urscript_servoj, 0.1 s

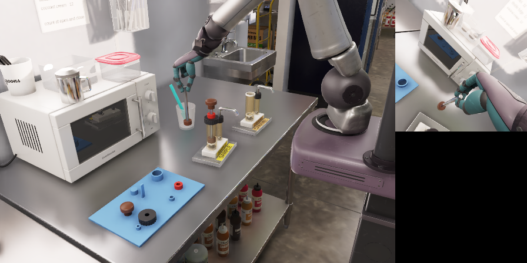R joints -27 26 -44 107 -117 -30 115, 567 -33 267, 0 0 -100, 99 11 0, 2, tips 14 38 125, 25 55 126, 6 55 125, -10 43 56, -22 42 51. Torso joints 811. Base. Camera -24 889 660, 45 -76 -46, -87 -50 -3
servoj([-0.4645, 0.4503, -0.7687, 1.8694, -2.0354, -0.5280, 1.9984])
rq_move(250)
set_thumb([0.014, 0.038, 0.125])
set_index([0.025, 0.055, 0.126])
set_middle([0.006, 0.055, 0.125])
set_ring([-0.010, 0.043, 0.056])
set_little([-0.022, 0.042, 0.051])
set_torso([0.811])
set_base([0.000, 0.000, 0.0000])

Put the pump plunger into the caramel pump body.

servoj([-0.3721, 0.4047, -0.8497, 1.8734, -2.0768, -0.6085, 1.9715])
rq_move(255)
set_thumb([0.016, 0.048, 0.121])
set_index([0.022, 0.047, 0.123])
set_middle([0.006, 0.051, 0.123])
set_base([0.000, 0.000, -0.0001])
